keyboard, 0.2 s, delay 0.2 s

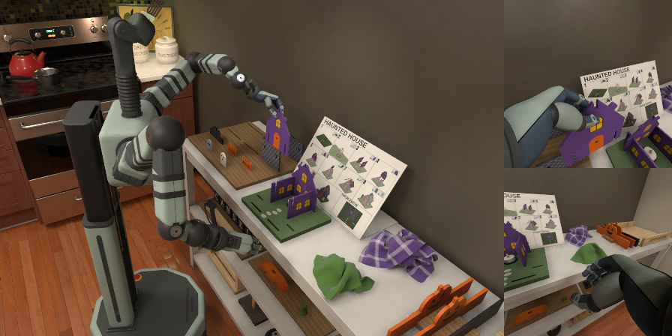R 9 804 853, 22 71 67, 95 0 -31, 34, tips 13 16 104, 18 62 105, 4 63 105, -10 64 103. L 117 649 1380, 37 70 -61, -86 0 -52, 1, tips 13 -35 105, 19 -49 105, 3 -48 104, -10 -55 102. Base. Camera 943, 2 54 84, 100 -3 0

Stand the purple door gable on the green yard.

L> d6 f4 s55 x1
